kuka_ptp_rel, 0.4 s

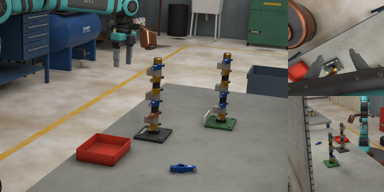R joints -77 2 94 0 84 76, 197 603 235, 0 0 -100, -3 100 0, 70. Camera 1331 -882 615, -55 79 -26, 81 58 5

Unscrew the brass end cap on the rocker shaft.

PTP_REL {A1 7.66, A2 0.04, A3 -4.84, A4 -0.21, A5 4.67, A6 -13.05}
